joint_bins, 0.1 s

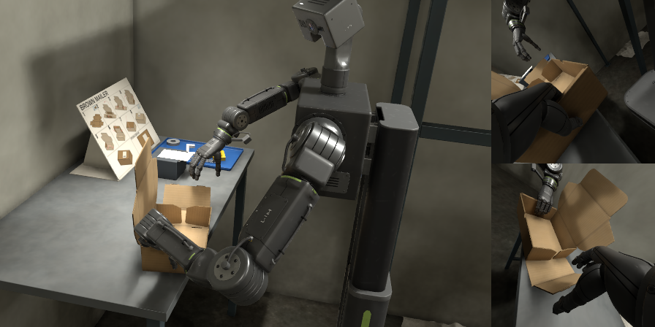R joints 49 83 -74 127 73 -31 -3, 401 -236 992, 5 8 -100, 67 74 9, 73, tips 13 -2 105, 18 83 106, 4 84 105, -11 83 102, -23 82 89. L joints 26 43 -48 101 84 -66 -63, 400 117 889, -2 -9 -100, 11 99 -9, 3, tips 13 -31 104, 14 -47 104, 2 -44 105, -11 -42 101, -23 -43 91. Torso joints 830. Base. Camera 82 1271 1699, 12 -91 -39, -98 -16 7

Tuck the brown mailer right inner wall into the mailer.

124 126 131 113 170 116 72 199 128 117 126 128 132 127 128 128 128 128 126 128 128 127 128 128 128 128 128 128 128 128 0 128 128 128 128 128 128 128 128 128 128 128 128 128 128 128 128 128 128 128
